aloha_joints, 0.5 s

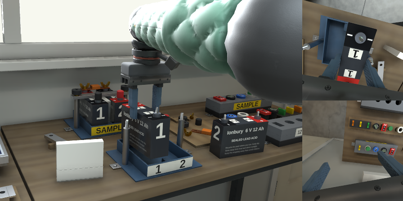R joints 120 59 -99 114 -70 99 -124, 661 -299 344, 0 0 -100, 0 100 0, 110. L joints 103 64 -103 104 95 -89 19, 747 425 132, -5 2 -100, 35 94 0, 50. Torso joints 572. Base. Camera 250 1044 400, 59 -76 -29, -78 -63 6
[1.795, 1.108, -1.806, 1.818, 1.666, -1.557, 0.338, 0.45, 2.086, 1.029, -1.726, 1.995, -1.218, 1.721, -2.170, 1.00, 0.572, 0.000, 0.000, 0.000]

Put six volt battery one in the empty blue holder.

[1.790, 1.106, -1.804, 1.812, 1.663, -1.556, 0.335, 0.36, 2.086, 1.031, -1.726, 1.996, -1.219, 1.720, -2.170, 1.00, 0.572, 0.000, 0.000, 0.000]
